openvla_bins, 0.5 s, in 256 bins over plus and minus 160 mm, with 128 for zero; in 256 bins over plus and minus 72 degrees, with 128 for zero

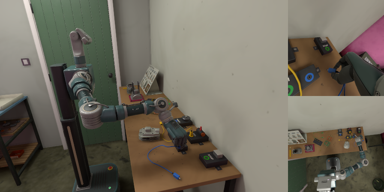R 175 247 770, 9 93 34, 66 20 -72, 1, tips 15 35 124, 16 59 125, 7 45 63, -10 43 56, -22 42 51. Base. Camera 581, -5 -94 -35

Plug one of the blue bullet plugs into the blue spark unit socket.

130 117 138 113 96 127 0 128 128 128 128 128 128 128 128 128 128 128 128 128 128 128 128 128 128
